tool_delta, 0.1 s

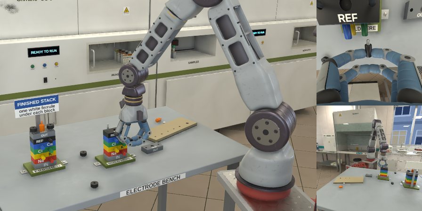R -66 606 1361, 1 100 0, 84 -1 54, 6, tips 18 -12 130, 18 10 130, -18 5 129, -18 -5 128. Base. Camera 699, 1 32 95, 100 -3 0

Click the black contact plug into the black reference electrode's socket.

R516492493500500498494t500511493i500483489m500485490r500515490 B500500500
